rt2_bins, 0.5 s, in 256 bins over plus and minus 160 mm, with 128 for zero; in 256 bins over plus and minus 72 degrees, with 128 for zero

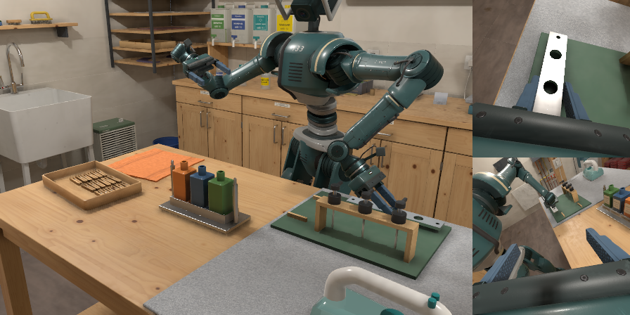R 393 -53 316, -36 88 -32, 93 31 -22, 110. L 109 594 36, -38 69 -62, 87 49 0, 39. Base. Camera 883 1449 565, -33 -88 -33, -93 36 -1

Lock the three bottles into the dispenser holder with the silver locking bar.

0 128 128 128 128 128 128 0 128 128 156 128 128 128 185 128 128 128
